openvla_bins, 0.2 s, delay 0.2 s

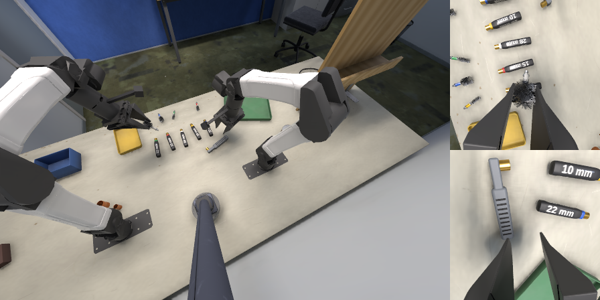R -19 -90 676, -16 35 92, -75 -66 12, 39. L -277 -93 547, 36 35 86, 0 92 -38, 27. Camera 626, 0 -47 -88

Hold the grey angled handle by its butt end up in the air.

135 135 133 116 146 129 133 128 128 128 128 128 128 75
